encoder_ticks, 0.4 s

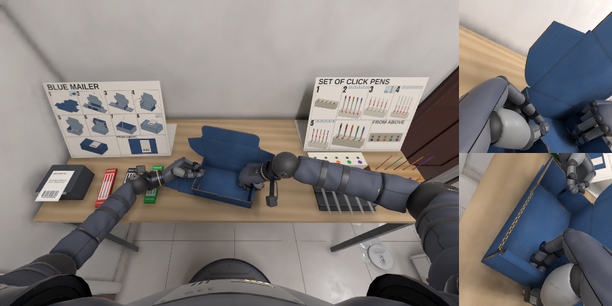R joints 46 41 -81 107 50 -50 -7, 427 -81 24, 7 -15 -99, 30 94 -13, 13, tips 15 28 123, 22 57 123, 6 57 123, -10 43 55, -22 41 54. L joints 11 31 -30 72 132 -51 -27, 473 107 54, -23 -96 -17, -97 24 -3, 0, tips 20 -40 124, 18 -51 124, 6 -44 72, -10 -41 65, -21 -39 58. Torso joints 770. Base. Head 0 54. Camera 117 0 671, 59 0 -81, 0 -100 0
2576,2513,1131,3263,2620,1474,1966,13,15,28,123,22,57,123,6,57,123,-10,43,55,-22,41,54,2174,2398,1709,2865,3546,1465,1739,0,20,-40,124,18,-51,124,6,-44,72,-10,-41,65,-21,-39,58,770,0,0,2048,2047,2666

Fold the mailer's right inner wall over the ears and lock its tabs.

2629,2442,1105,3228,2639,1309,1996,0,17,47,118,22,51,122,6,50,121,-10,42,59,-21,41,54,2177,2393,1705,2848,3544,1461,1738,0,15,-40,124,16,-55,125,6,-44,73,-10,-41,65,-21,-40,58,768,0,0,2048,2047,2666
